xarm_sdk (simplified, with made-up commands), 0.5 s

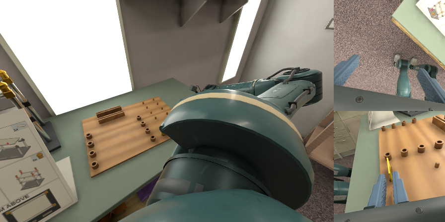R 217 -490 65, 50 76 -41, 84 -55 0, 13. L 415 339 190, 0 0 -100, 0 -100 0, 110. Base. Head -64 38. Camera 67 -77 463, 34 -71 -62, -90 -44 0
right.set_servo_cartesian([216.8, -490.3, 64.6, 179.5, -65.9, 57.2])
right.set_gripper_position(101)
left.set_servo_cartesian([415.0, 339.2, 190.4, 180.0, 0.0, 0.0])
left.set_gripper_position(850)
base.move(0.0, 0.0, 0.0)
head.move(-64.0, 38.3)

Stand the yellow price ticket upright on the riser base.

right.set_servo_cartesian([231.4, -467.0, 48.5, 181.4, -65.4, 56.3])
base.move(0.0, 0.1, 0.0)
